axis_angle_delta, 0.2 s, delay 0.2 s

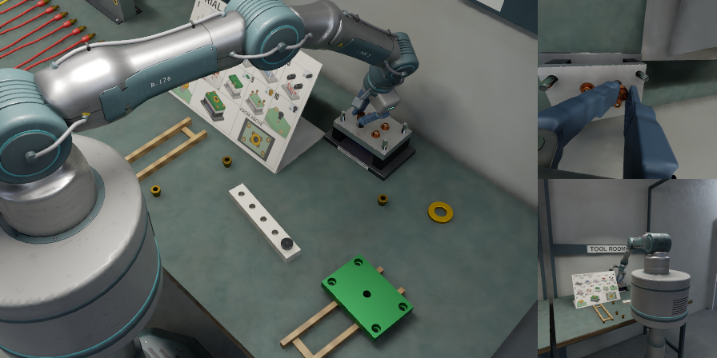R 765 -87 114, 9 32 -94, 24 91 33, 14. Base. Camera -115 -663 1156, 43 44 -79, 71 -70 0

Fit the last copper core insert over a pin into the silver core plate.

position: -0.1 -0.2 -1.2; rotation: -0.81 -0.55 -0.22 1.2; gripper: 0.0
base: 0.0 0.0 0.0
